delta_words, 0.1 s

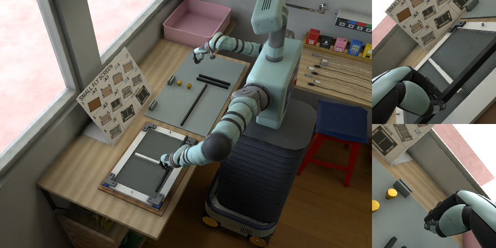R 63 1256 1567, -10 99 4, -90 -10 42, 0, tips 13 37 104, 18 44 105, 4 41 105. L -78 1302 896, 2 100 5, 88 1 -48, 5, tips 13 -30 104, 17 -48 105, 3 -47 105. Base. Camera 1384, 0 75 66, 100 0 0

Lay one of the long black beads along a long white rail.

R right 0 tipaway 0t500502499i500498499m499500499 L left 2 down 16 near 9 tipaway 0 close 5t502486495i500509497m501505498 B500500500
